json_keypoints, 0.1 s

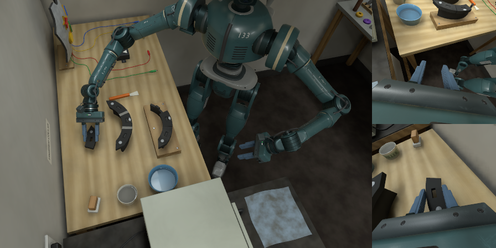R 635 -370 45, 66 39 -64, 51 -86 0, 40. L 411 241 126, 18 -69 -70, -97 -24 -1, 40. Base. Camera 1061 258 1139, -53 -23 -82, -47 88 6
{"right": {"points": [555.6, -416.2, 121.5, 620.1, -343.9, 44.7, 650.3, -395.4, 44.7]}, "left": {"points": [389.4, 324.1, 210.4, 381.4, 234.2, 125.7, 440.0, 248.7, 126.3]}, "base": [0.0, 0.0, 0.000]}

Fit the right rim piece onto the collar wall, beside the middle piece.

{"right": {"points": [555.8, -416.9, 121.5, 620.3, -344.7, 44.8, 650.1, -394.9, 44.8]}, "left": {"points": [389.1, 324.0, 210.4, 381.3, 234.2, 125.6, 439.9, 248.7, 126.4]}}
